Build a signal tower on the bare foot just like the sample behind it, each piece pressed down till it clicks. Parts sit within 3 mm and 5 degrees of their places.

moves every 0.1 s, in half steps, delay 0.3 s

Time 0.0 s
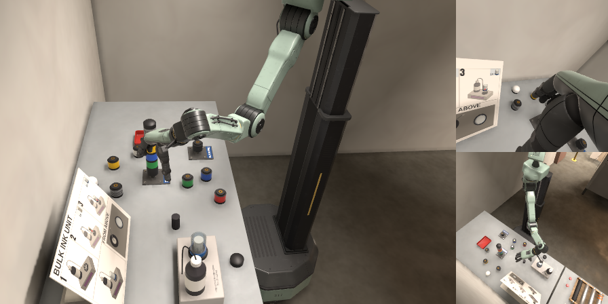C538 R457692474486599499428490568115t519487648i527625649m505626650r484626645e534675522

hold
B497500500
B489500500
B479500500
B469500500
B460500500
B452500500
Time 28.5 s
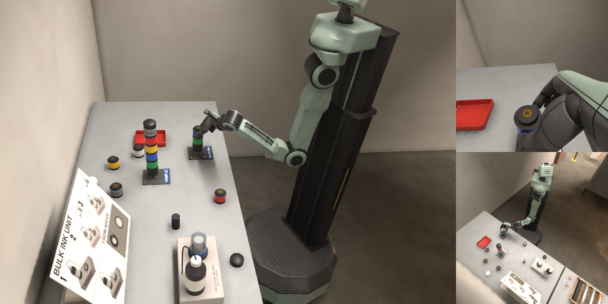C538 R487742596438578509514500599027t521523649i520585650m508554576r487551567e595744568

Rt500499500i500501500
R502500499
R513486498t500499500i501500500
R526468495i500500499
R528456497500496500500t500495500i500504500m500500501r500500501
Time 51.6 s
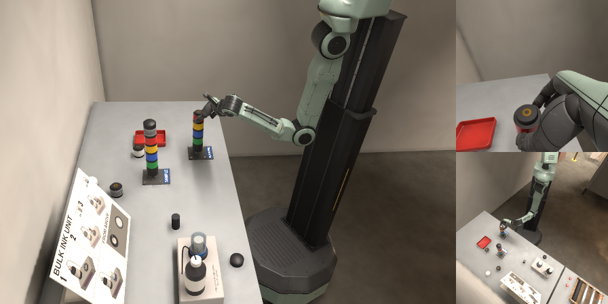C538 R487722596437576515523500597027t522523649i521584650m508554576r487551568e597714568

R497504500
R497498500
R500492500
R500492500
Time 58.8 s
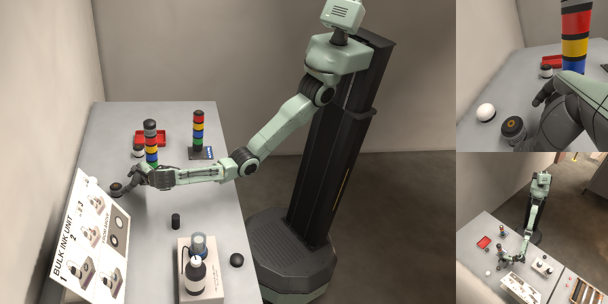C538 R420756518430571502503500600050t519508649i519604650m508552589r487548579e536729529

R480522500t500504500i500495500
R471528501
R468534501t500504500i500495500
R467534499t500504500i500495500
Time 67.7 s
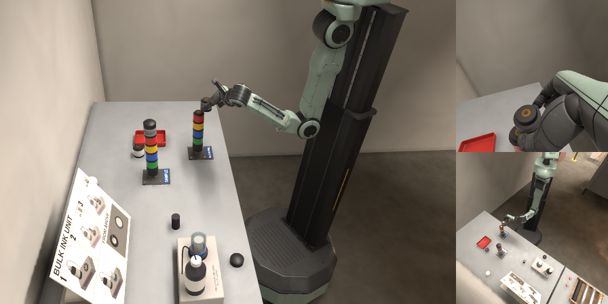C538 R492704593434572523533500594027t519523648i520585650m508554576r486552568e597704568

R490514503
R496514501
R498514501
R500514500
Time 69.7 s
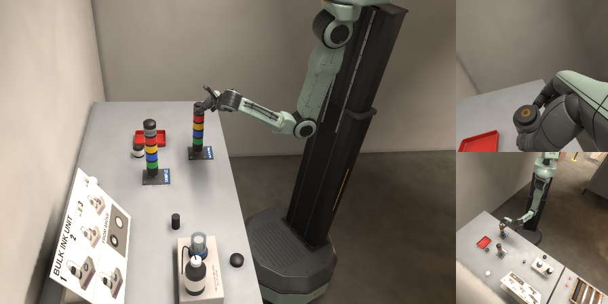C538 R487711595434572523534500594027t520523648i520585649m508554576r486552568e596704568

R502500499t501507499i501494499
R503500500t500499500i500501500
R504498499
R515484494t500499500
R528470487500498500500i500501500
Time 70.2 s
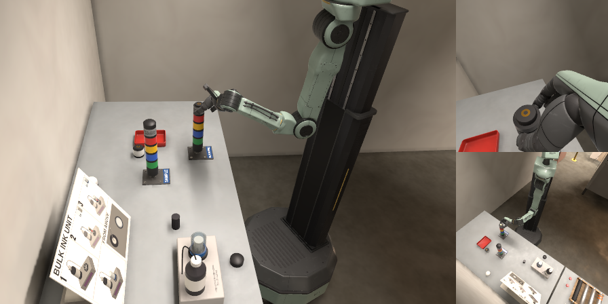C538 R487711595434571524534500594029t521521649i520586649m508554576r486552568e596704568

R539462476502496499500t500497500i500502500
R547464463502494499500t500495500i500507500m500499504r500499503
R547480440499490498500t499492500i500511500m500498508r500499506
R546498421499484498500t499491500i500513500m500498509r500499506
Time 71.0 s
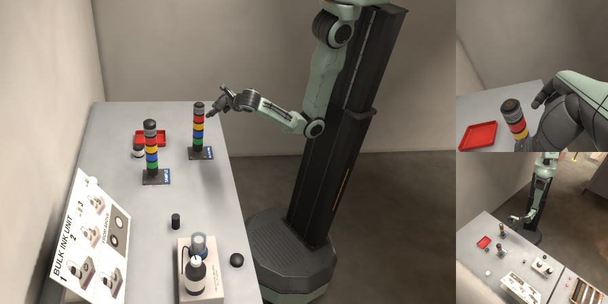C538 R503703576432572515522500598046t519511649i519601650m508552585r486550574e606704571

R524534402499474496500m500500501
R522536402499472496500
R520538403498470497500
R518540404498470497500
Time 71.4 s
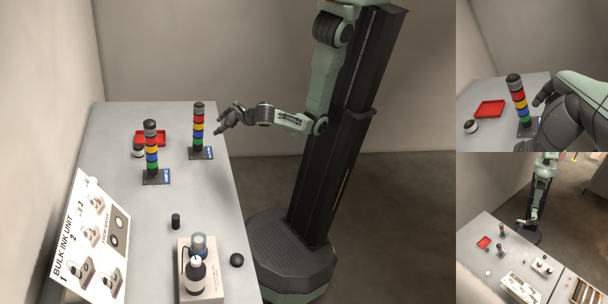C538 R509709555431573504505499600050t519509649i519603649m508553589r487548579e609704575

R518540404498468497500
R520540406498468497500
R521542404500468497500
R523542403500466497500
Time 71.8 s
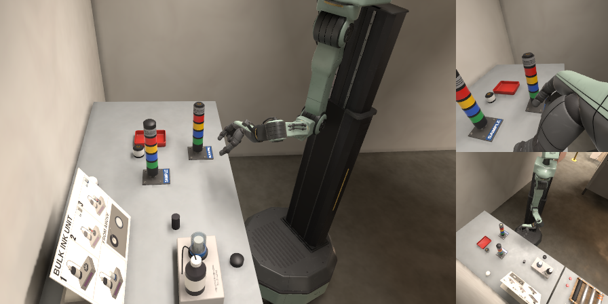C538 R514717533433574489483499599050t519509649i519603649m508552589r487548579e608704576

R524542405498466497500
R526542408498466497500
R529542409499466498500
R531542407499466498500
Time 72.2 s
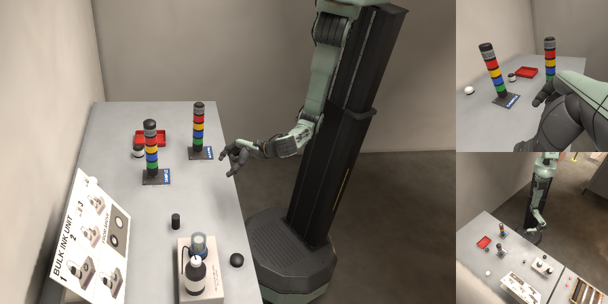C538 R520727509439575473458499591050t519509649i519603649m508552589r487548579e605704575

R531544407500466497500
R531544407500466497500
R532544409500466497500
R533546411500466497500
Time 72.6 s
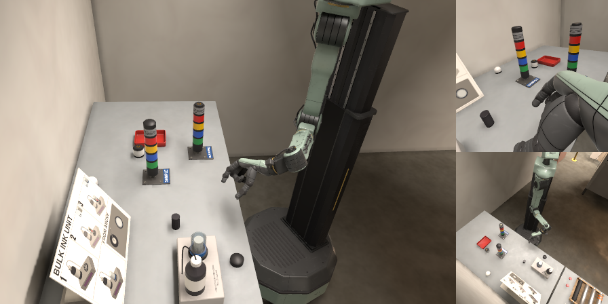C538 R526735491447575461440499580050t519509649i519603649m508552589r487548579e603704572

R533548411499466498500
R530550413499468498500
R526550421500472497500
R520550433500478497500
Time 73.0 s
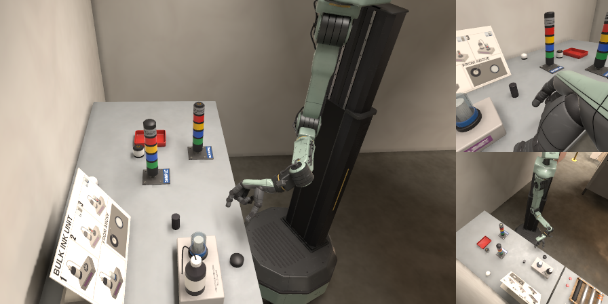C538 R533745471458576450422499563050t519509649i519603649m508552589r487548579e602704567

R513542450499484498500
R506532471499490498500
R500518487
hold
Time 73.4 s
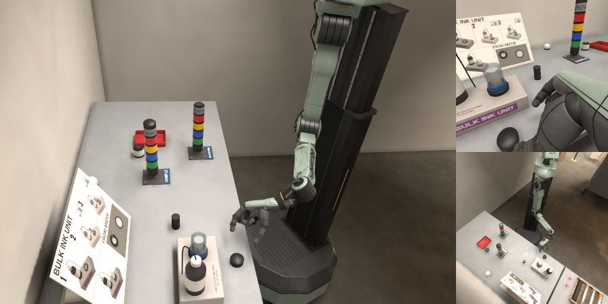C538 R538756455468576444413499549050t519509649i519603649m508552589r487548579e601704560

hold
hold
R494510492t500504500i500495500
R490522483t500506500i500494500
R486528478i500494500
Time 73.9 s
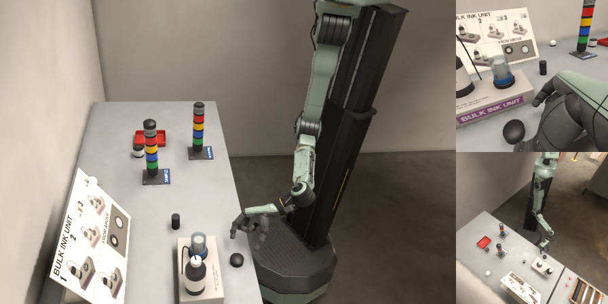C538 R538757454469576443412500548050t519509649i519603649m508552589r487548579e600704558

R485532476t500505500i500494500
R485534474t500504500i500495500
R487532475t500504500i500495500
R488524481t500504500i500495500
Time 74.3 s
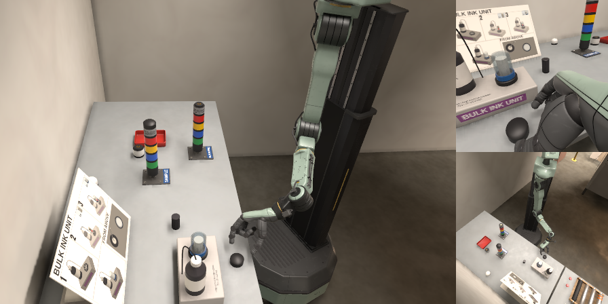C538 R536762451469576443412500548042t519514649i519597650m508552589r487548579e599703552

R492516486t500504500
R495508494t500504500i500496500
Rt500504500i500496500
R501500502t500504500
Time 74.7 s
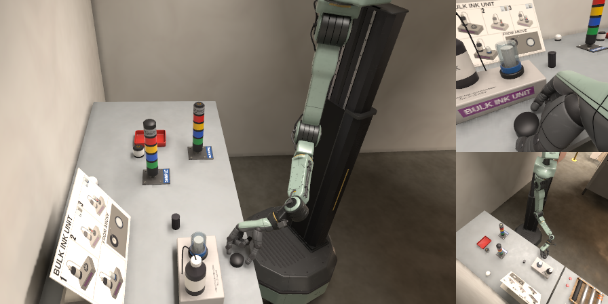C538 R533769446469576443412500548034t519518649i520591650m508552589r487548579e597701546

Rt500499500i500501500
Rt501508499i501492499m500500499r500500499
Rt501518497i502482497m500500496r500500497
Rt502526494i503475494r500500496
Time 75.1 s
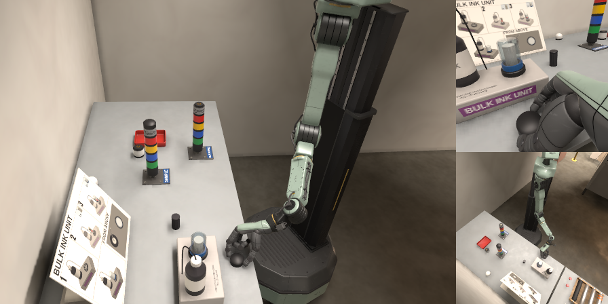C538 R532769445469576443412500548029t519522649i520588650m508552589r487548579e597701545

Ri503477494m500500496
Rt502527494i504475494m500500496r500500497
Rm500500496r500500497
R500496500m500500496r500500497
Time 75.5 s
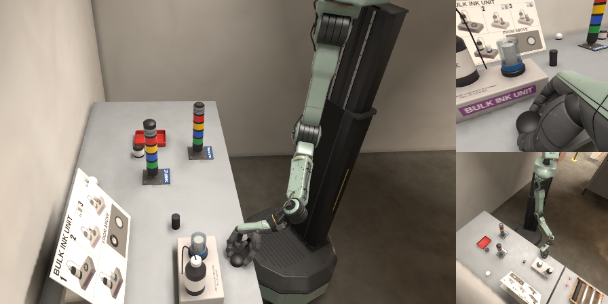C538 R532769445469576443412500548026t520524648i519586650m508552586r487548576e597701545

R501480502m500500496r500501497
R500460507499502498500r500501497
R497442520499506498500m500500497r500501497
R493434535500510500500
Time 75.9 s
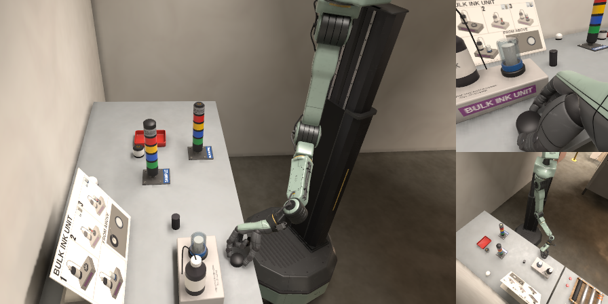C538 R532768445469576443412500548026t520524649i520586650m508553581r487548573e597701546

R489434556500516500500m500501498r500501498
R485440574500522500500
R481444582501524502500
R479446586501526502500m500501499r499502499
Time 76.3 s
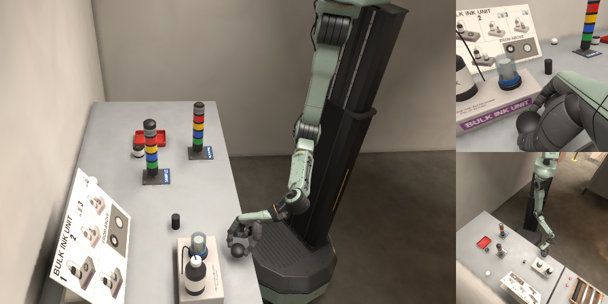C538 R531754453466576446416501555026t520524649i520586650m508553577r487550569e599703553

R480448587500528500500
R480452587500528500500
R477452587501528502500
R476452588501528502500
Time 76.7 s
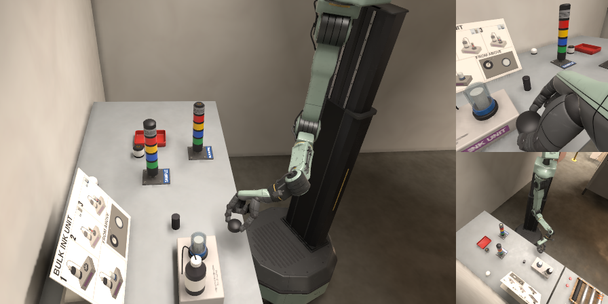C538 R527743469457577452426501567027t520524649i520586650m508554576r486551568e601704563

R477452590501528502500
R478452588501526502500
R478454588501526502500
R478454588501526502500
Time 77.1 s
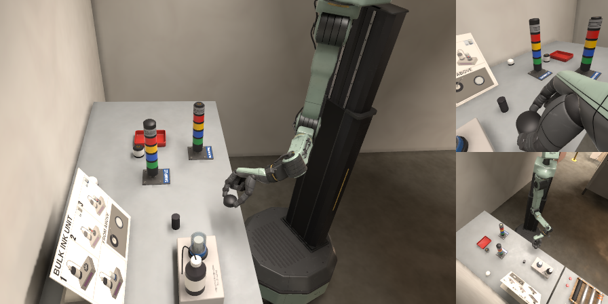C538 R522731491448576462443501582027t520524649i520586650m508554576r486552567e602704569

R480454590501526502500
R481456592503524500500
R482456593503524500500
R483458595501524502500
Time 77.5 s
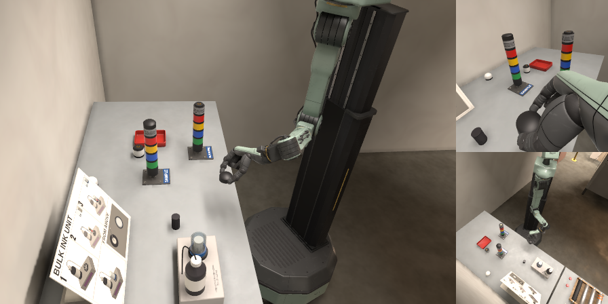C538 R517721511442576472458501591027t520524649i520586650m508554576r486552567e605704574

R485460594501522502500
R485460594501522502500
R486462595501522502500
R486462595503522500500
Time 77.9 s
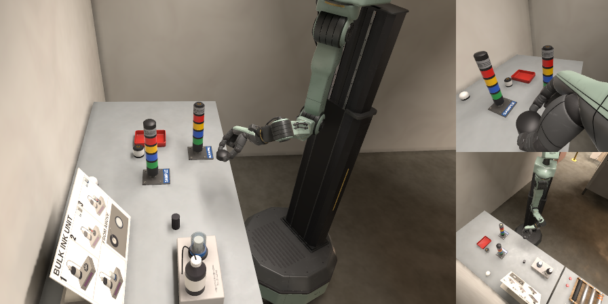C538 R514713530439577481472501596027t520524649i520586650m508554576r486552567e608704577

R486462598503520500500
R484464596501520502500
R484464596502522503500
R484464596504522502500
